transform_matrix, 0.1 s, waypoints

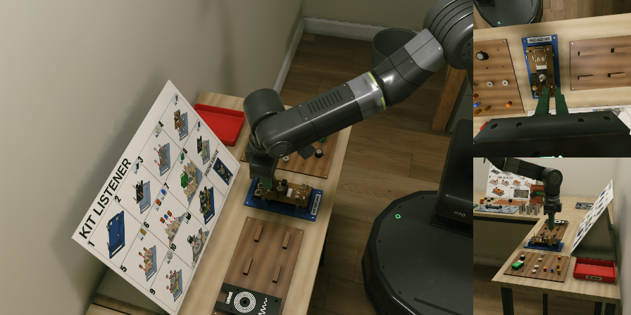R 375 -506 86, 0 0 -100, 99 11 0, 11. Camera 978 -239 995, -55 -31 -78, -41 91 -8
matrix: -0.105 0.994 -0.001 0.375 0.994 0.105 0.003 -0.506 0.003 0.000 -1.000 0.086; gripper: 0.011

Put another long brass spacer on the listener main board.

matrix: -0.111 0.994 0.002 0.375 0.994 0.111 0.002 -0.506 0.001 0.002 -1.000 0.080; gripper: 0.000
